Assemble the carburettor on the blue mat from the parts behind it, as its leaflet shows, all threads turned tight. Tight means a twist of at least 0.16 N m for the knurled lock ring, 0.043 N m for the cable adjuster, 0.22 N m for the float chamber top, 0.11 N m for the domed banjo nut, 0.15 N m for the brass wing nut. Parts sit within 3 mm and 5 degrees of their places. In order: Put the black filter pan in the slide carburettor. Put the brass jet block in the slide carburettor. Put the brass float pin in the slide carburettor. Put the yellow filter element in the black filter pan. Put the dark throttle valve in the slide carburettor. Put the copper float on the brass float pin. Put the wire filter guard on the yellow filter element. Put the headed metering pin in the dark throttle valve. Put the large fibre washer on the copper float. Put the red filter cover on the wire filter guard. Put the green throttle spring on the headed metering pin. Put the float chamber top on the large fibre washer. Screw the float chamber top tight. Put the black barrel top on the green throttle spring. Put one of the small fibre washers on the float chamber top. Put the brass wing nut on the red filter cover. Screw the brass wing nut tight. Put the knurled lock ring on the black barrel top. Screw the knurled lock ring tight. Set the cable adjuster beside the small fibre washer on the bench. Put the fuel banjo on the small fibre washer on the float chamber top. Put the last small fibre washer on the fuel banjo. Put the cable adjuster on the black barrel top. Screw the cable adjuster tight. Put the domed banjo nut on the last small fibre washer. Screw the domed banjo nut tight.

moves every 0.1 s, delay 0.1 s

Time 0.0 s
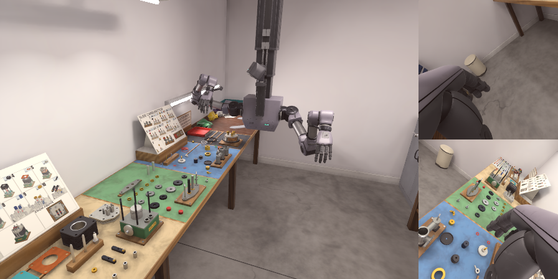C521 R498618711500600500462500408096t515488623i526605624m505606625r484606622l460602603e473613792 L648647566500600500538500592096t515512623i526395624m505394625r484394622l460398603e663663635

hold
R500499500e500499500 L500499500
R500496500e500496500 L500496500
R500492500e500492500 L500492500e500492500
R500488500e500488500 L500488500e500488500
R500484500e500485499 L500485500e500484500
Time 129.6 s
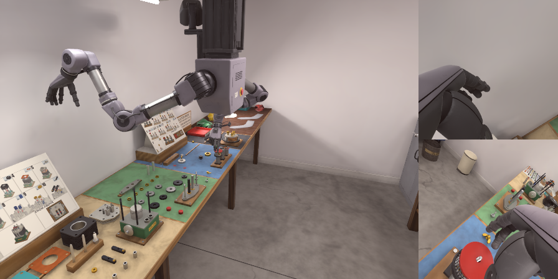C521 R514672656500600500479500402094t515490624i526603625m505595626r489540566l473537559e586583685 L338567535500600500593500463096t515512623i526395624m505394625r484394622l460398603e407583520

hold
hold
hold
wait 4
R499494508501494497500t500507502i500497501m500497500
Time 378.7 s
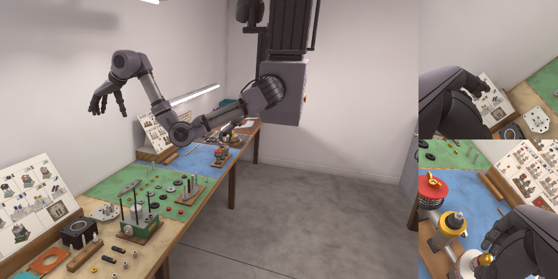C521 R531673692501600501402501480023t515528625i522566625m505566625r489540566l473538560e612604650 L404567491500600500592500462096t515512623i526395624m505394625r484394622l460398603e473584476

R500499499498449500500
R500499500498447500500
R499499500499448500500
R499499499499447499500
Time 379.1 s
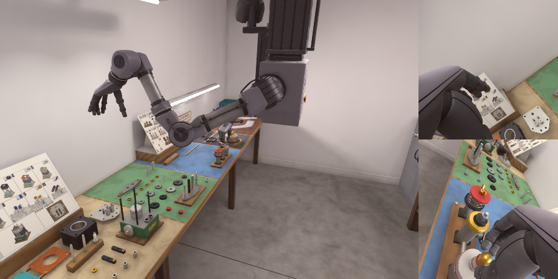C521 R531673693499600502442501418023t515528625i522566625m505566625r489540566l473538560e586605652 L404567491500600500592500462096t515512623i526395624m505394625r484394622l460398603e473584476

R499498498499449498500t500502500m500499500
R499497497498467498500t500506500i500496500m500495500
R500497497
R502499499500501498500t500506500i500496500m500495500
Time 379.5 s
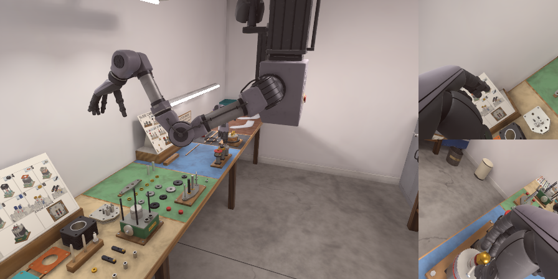C521 R530672692499600500496500400018t515530625i522564625m505563625r489540566l473538560e564598651 L404567491500600500592500462096t515512623i526395624m505394625r484394622l460398603e473584476

R500500499500504499500t500501499i500496500m500495500
R499500499500504500500t500500499i500496500m500495500
R500500499500504500500i500496500m500494500
R500500500500504500500t500503499i500501500m500499499
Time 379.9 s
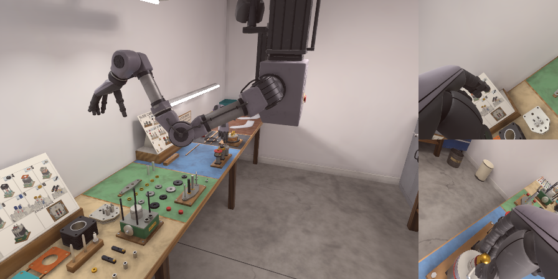C521 R531672692500600500491500400014t515530625i522560625m505558626r489540566l473538560e567600651 L404567491500600500592500462096t515512623i526395624m505394625r484394622l460398603e473583476

R500500500500506500500t501509498i500499499m500498498l500500499
R500500501500522500500t501514496i500496498m500496497r500500497l500500497
R500501501500542500500t501510498i500496499m500496499
R501500500500553500500t501510498i500495499m500497499r500500497
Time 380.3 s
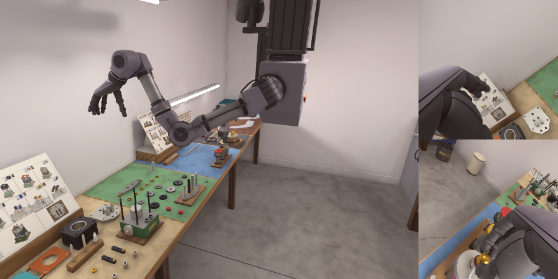C521 R530672693500600501467501405011t514533624i522560625m505556625r489540564l473538558e580604652 L404567491500600500592500462096t515512623i526395624m505394625r484394622l460398603e473583476

R500499499499555501500t502510497i499494498r500500497l500500498
R500500499499555501500t503511497i499493498m500496498l500500498
R500500499500555501500t504513496i499493497m500495497r500500497l500500498
R500500498500552502500t504513496i499492497r500501497l500500498
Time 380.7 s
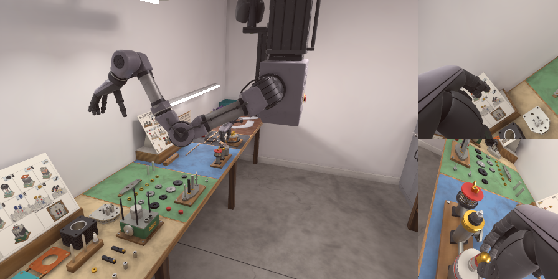C521 R530672693502600501409502458010t514534624i522560625m505556625r489540561l473538555e610604651 L404567491500600500592500462096t515512623i526395624m505394625r484394622l460398603e473583476

R500500498500549502500m500495498l500501498
R499500498500545502500r500501497l500501498
R498500498500546501500r500501498l500501498
R498500498500547501500
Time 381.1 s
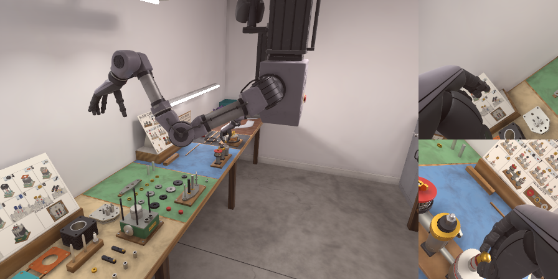C521 R531672693501600500404501527009t514534624i522560625m505556625r488542557l473539553e621608643 L404567491500600500592500462096t515512623i526395624m505394625r484394622l460398603e473583476

R498500499501550501500
R498500499501553500500t504513496r500501499l500501499
R498500499501555500500
R498500500501556500500
